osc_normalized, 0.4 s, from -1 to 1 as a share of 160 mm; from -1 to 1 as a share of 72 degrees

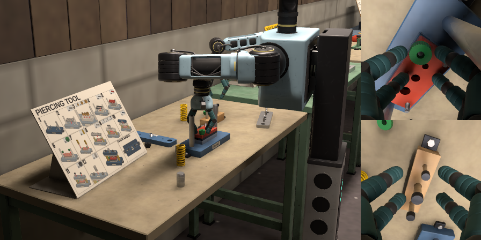R 423 -399 119, 0 0 -100, -99 -13 0, 38, tips 19 -27 131, 19 27 131, -19 27 131, -19 -27 131. L 358 -28 82, 0 1 -100, 92 40 0, 30, tips 19 23 131, 19 -23 131, -19 -22 131, -19 22 131. Base. Camera -237 1608 665, 37 -88 -30, -92 -38 -1

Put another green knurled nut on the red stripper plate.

[0.000, 0.000, 0.000, 0.000, 0.000, 0.000, 0.31, 0.000, 0.000, 0.000, 0.000, 0.000, 0.000, 0.000, 0.000, 0.000, 0.000, 0.000, 0.000, -0.001, -0.002, -0.001, 0.001, -0.001, 0.004, 0.53, 0.000, -0.027, 0.000, 0.000, 0.022, 0.000, 0.000, 0.022, 0.000, 0.000, -0.013, 0.004, 0.000, 0.000, 0.000]
